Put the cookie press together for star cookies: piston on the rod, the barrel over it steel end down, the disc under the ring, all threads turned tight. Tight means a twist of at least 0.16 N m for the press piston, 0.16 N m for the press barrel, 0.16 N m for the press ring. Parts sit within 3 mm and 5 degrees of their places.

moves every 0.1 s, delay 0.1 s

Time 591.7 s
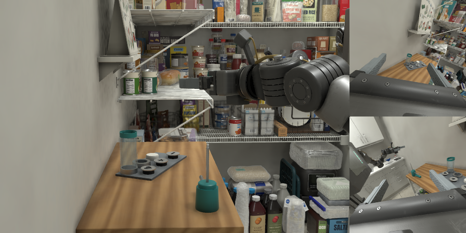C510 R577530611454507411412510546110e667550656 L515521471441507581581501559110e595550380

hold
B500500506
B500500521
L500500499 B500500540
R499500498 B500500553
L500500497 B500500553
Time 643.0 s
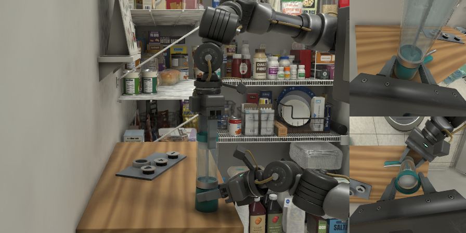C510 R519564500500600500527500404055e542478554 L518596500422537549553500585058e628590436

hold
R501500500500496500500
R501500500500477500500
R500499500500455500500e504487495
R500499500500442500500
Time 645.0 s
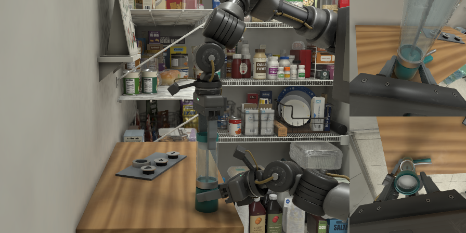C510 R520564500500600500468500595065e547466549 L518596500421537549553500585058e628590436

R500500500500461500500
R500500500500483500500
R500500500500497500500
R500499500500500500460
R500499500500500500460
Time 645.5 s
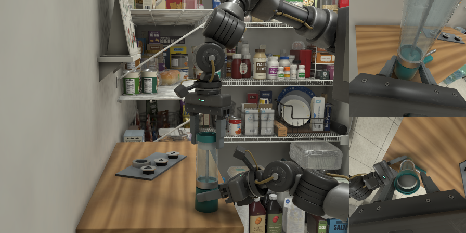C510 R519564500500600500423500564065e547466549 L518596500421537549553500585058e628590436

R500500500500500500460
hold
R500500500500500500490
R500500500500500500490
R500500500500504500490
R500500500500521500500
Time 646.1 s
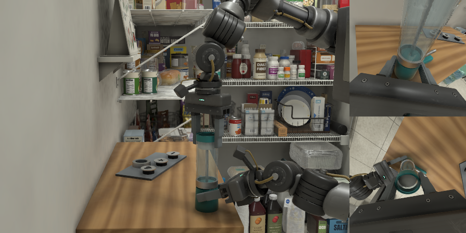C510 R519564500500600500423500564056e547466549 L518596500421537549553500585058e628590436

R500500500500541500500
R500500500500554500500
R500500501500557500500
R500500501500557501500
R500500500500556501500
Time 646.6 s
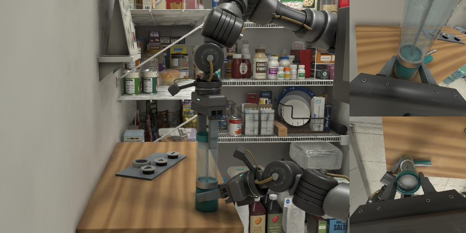C510 R520564500500600500485500599056e544472552 L518596500422537549553500585058e628590436

R500500500500556501500
R500500500500556500500e498506502
R500500501500557500500e499502502
R500500501500557500500e500499501
R500500501500556501500e500500500
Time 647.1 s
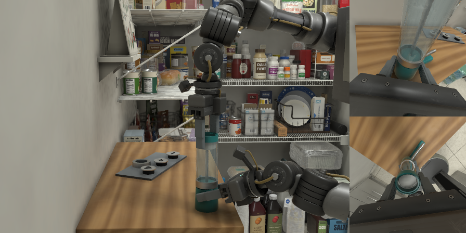C510 R520564499500600500572500569056e543475553 L518596500421537549553500585058e628590436

R500500501500556501500e500499500
R500500501500556501500e500499500
R500500501500556500500e500500500
R500501501500556500500e500500499
R500500501500556500500e500500500
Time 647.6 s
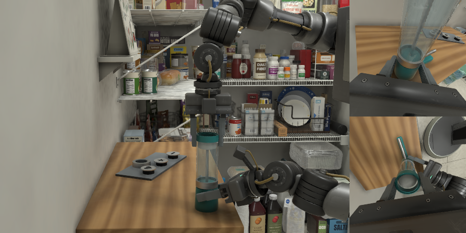C510 R520564499500600500598500482056e543475553 L518596500421537549553500585058e628590436

R500500501500557501500e500499500
R500500501500557501500
R500500500500557500500
R500500501501553500500e498508501
R500500501501535500500
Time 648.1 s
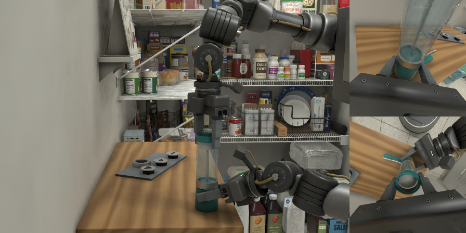C510 R519564499500600500542500409056e542478554 L518596500421537549553500585058e628590436

hold
hold
hold
R501500501501500500510
hold
hold
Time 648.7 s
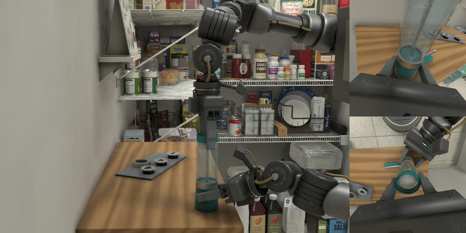C510 R519564499500600500521499402056e542479554 L518596500421537549553500585058e628590436

R501500500
hold
hold
R500500500500487500500
R500500500500465500500e503489499
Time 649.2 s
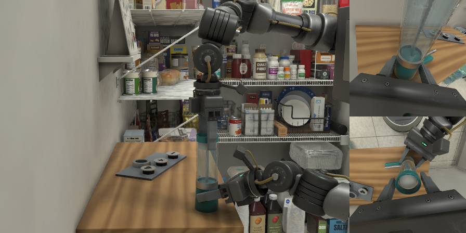C510 R520564500500600500522500402066e542478553 L518596500421537549553500585058e628590436

R500500500500447500500
R500499500500440500500
R500499500500438500500e506483496
R500499500500438500500
R501500500500438500500
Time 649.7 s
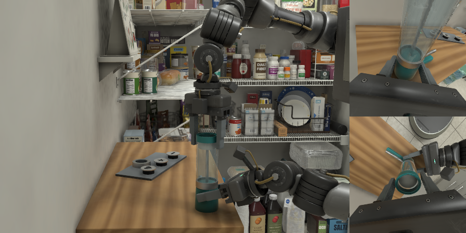C510 R519564500500600500590500457066e545471551 L518596500421537549553500585058e628590436

R501500500500439500500
R500500501500439500500
R500500501500439500500e503493498
R500500500500438500500e501497499
R500500500500438500500e500500500
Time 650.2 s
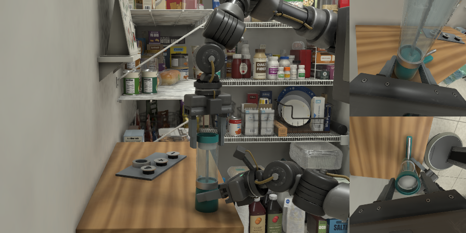C510 R520564500500600500583500556066e547466550 L518596500421537549553500585058e628590436

R500500500500438500500e500500500
R500500500500439500500e500500500
R500499500500439500500e500500500
R500499500500438500500e499502500
R501500500500438500500e499502500
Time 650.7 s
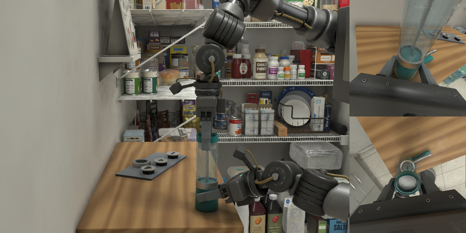C510 R519564500500600500494500600066e547466550 L518596500421537549553500585058e628590436

R501500500500438500500e500500500
R501500500500450500500e500500500
R500499500500473500500
hold
hold
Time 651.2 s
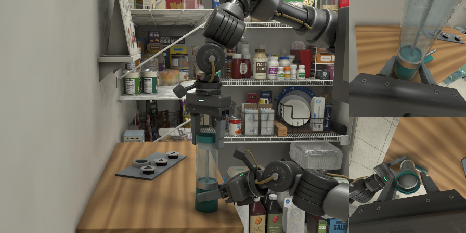C510 R519564500500600500426500567066e547466550 L518596500421537549553500585058e628590436

R500500500500500500460
R500500500500500500460
R501500500500500500460
hold
R500500501500501500490
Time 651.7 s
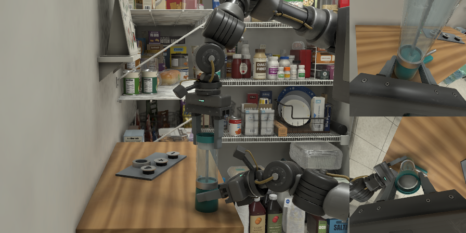C510 R520564499500600500426500567056e547466550 L518596500421537549553500585058e628590436

R500500501500501500490
R500500501500512500490
R500500501500533500500
R500500500500550500500
R500500500500558500500
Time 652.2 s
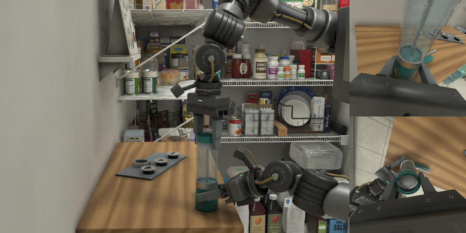C510 R520564499500600500456500590056e545469551 L518596500421537549553500585058e628590436

R500500500500558500500
R500500501500559500500
R500500501500559500500
R500500501500559500500e498506502
R500500500500559500500e500501499
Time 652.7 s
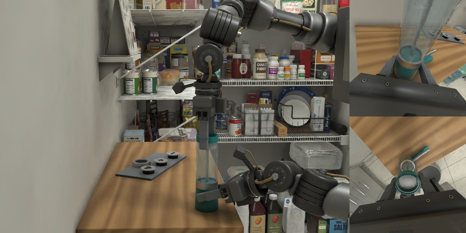C510 R519564500500600500550500586056e543476553 L518596500422537549553500585058e628590436

R500500500500559500500e501497499
R500501500500558500500e500500500
R500500500500559500500e500500500
R500500501500559501500e500500500
R500500501500559501500e499502502
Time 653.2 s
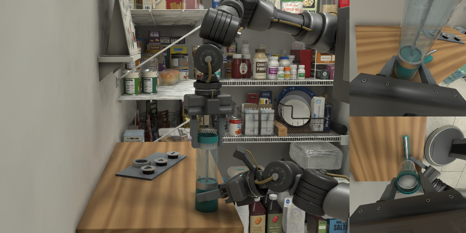C510 R520564499500600500600500505056e543476553 L518596500421537549553500585058e628590436

R500500501500556500500e500499500
R500500500500551500500
R500500500500543500500e501497499
R500500500500533501500
R500500500500522501500
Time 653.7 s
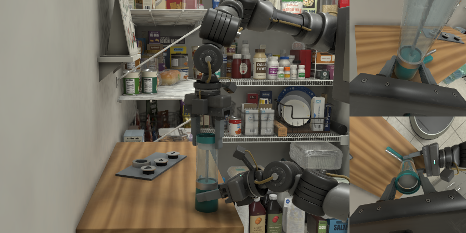C510 R519565500500600500575500433056e543475553 L518596500422537550554500584058e628590436

hold
R500500501500505500500
hold
R500500500
R500500500500502500513
hold
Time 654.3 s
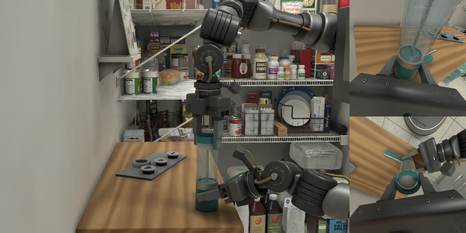C510 R520565500500600500569500428055e543476553 L518596500422538551555500584058e627590435

hold
hold
R500499500
R500492500
R500483500
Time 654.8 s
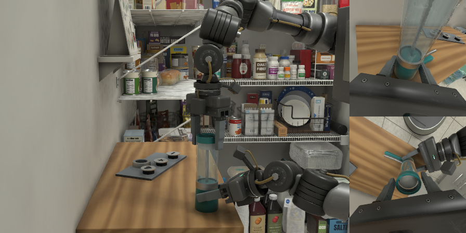C510 R519564500500600500568500427068e543476553 L518596500421538549553500585058e628590436

R500468503e507472501
R498459509501500500497e511461505
R492468525e506468519
R486487542500501500500e497487535
R481506553e492501544
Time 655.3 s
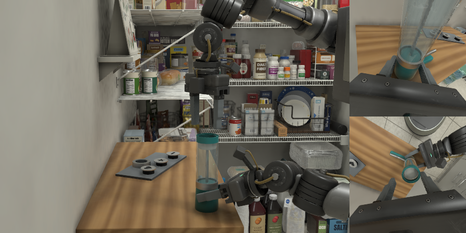C510 R518550505500600501568501427065e545464560 L519596500421538549553500585058e628590436

R480515556e492506544
R481519555500501500500e493509542
R482520553e495510541
R482519553
R482519554500501500500
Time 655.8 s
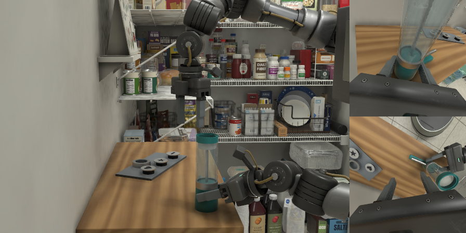C510 R508558532500600500567500425065e541468581 L518596500421538549553500585058e628590436

R481520554
R481520555
R481519554501501500500e502511529
R482519553
R482521552e502519527
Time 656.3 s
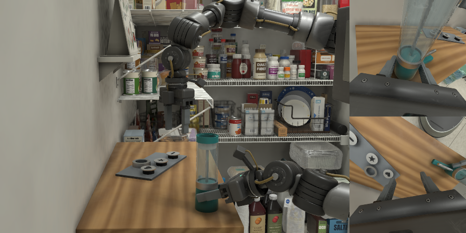C510 R499567556500600500566500425065e541473594 L518596500421538549553500585058e628590436

R482524552500501500500
R483529550
R484534546e500532517
R486538540500501501500e499535510
R488539534e499537507
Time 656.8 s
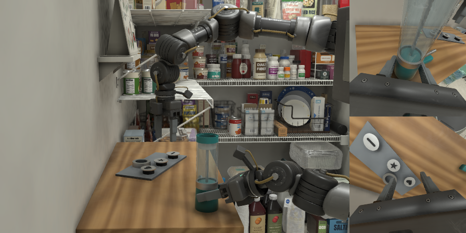C510 R490582582501600500565499424065e541488606 L518596500421538549553500585058e628590436

R491532524e499529502
R496522515e500521501
R498510506e500510499 Le500500500
hold
hold
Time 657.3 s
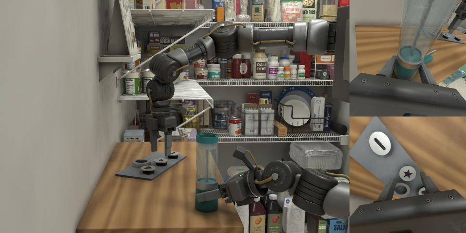C510 R487593591500600500564500423065e541498606 L518596500421537549553500585058e628590436

hold
hold
R500505500
R500511500
R500515500
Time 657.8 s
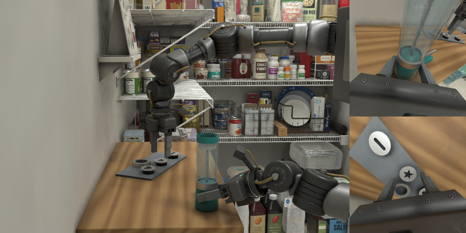C510 R487595591500600500564500423065e541499606 L518596500421537549553500585058e628590436

R500514499
R500509499
R501504499500500500460
R500500500500500500460
R500499500500500500460
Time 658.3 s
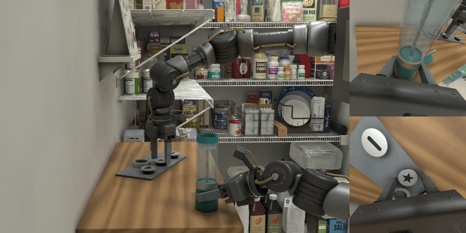C510 R487599591500600500564500423050e541502604 L518596500421537549553500585058e628590436

R500499500500500500460
R500499500500500500490
R500500500500500500490
R500500500500500500490
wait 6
R501492499
R502484496500499500500
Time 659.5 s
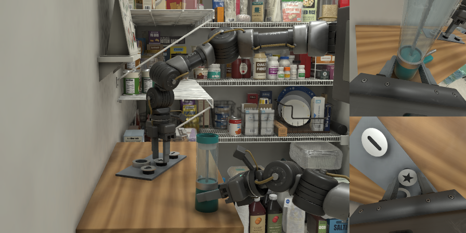C510 R487599591500600500564500423048e541501604 L518596500421538549553500585058e628590436

R506474484500494500500
R511470470500487500500
R515468458500482500500
R517470452500479500500
R518472449500479499500e497474482
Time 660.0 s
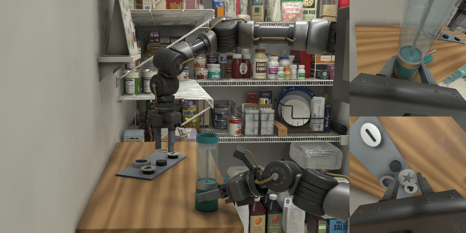C510 R491586579500600500577500436048e541492605 L518596500421538549553500585058e628590436

R518472448500478499500e497474478
R518472449500479499500e498475477
R519472448500478500500e498478475
R518473449500479500500e499478473
R518473449500479500500e500477469
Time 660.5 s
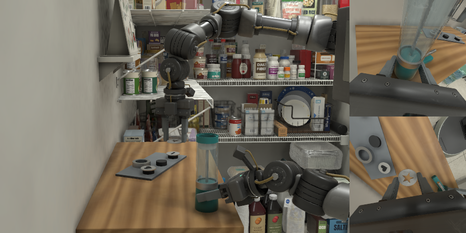C510 R501572551500600500596500471048e540478593 L518596500421538549553500585058e628590436

R518473449500479500500e501479467
R518472449500479499500e502480465
R518472449500478499500e504480463
R518473449500479500500e506479461
R519475448500478500500
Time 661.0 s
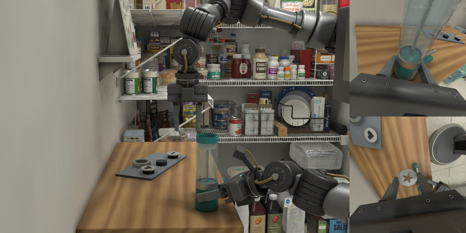C510 R510558527500600500600500507048e541468575 L518596500421538549553500585058e628590436

R518478447500479500500
R518485447500479500500
R517493450500481500500
R514499461500485500500
R510502474499491500500
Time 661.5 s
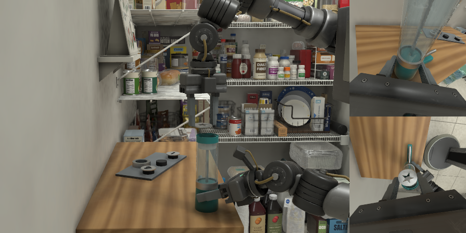C510 R518552503500600501592500539048e546464555 L518596500421538549553500585058e628590436

R504502488499495500500
R501501497
hold
hold
hold
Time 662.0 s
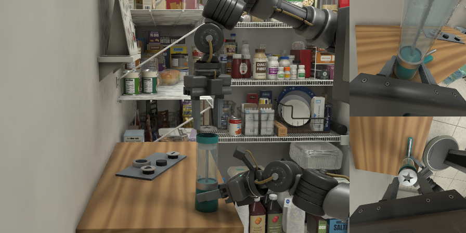C510 R519553499500600500590500543048e546464552 L518596500421538549553500585058e628590436

R501503500
R501506500
R501509500
R501509500
R501509500
R500506500
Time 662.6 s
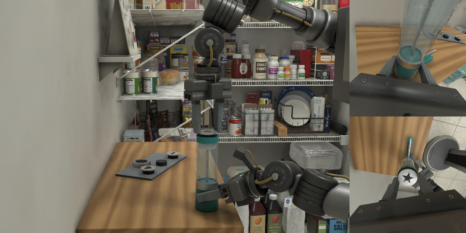C510 R520556499500600500590500543048e546467552 L518596500421538549553500585058e628590436

R500504500
hold
hold
R500501500500500500513
hold
hold
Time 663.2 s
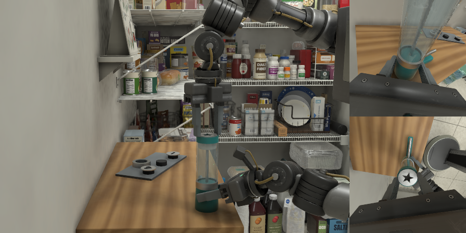C510 R520557499500600500590500543053e545467552 L518596500421538549553500585058e628590436

hold
hold
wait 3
R500494502502500501500
R498489506503500502519
R492494519506497503500
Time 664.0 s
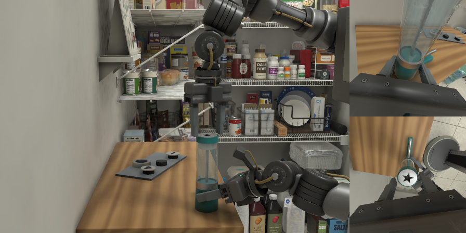C510 R519555500499600502590500543061e546466552 L518596500421538549553500585058e628590436

R486504534509494504500e501493504
R481515546511491506500e499497507
R479520549512490507500
R478523551512489507500
R478522549512489507500
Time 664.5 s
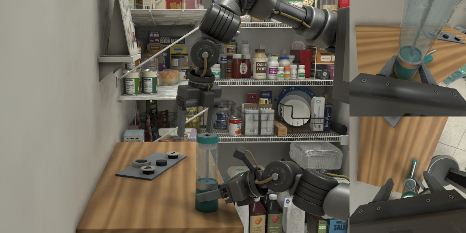C510 R511561518489598517584500554080e546465554 L518596500421538549553500585058e628590436

R478522549511489508500
R479522548511489509500
R478522549510489510500e491515521
R478521548510489510500e489523526
R478522549510489510500e489526531
